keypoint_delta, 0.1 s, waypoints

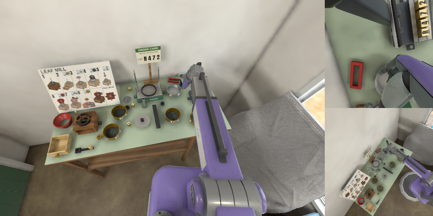R 118 748 737, -65 44 62, 38 89 -24, 42, tips 15 6 122, 15 90 122, 6 37 87, -9 31 78, -18 32 70. Base. Camera 842, 0 83 55, 100 0 0

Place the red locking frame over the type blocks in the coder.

R503503528468500459490503488t500500500i500500500m500499500r500500500l500500500 B501500500
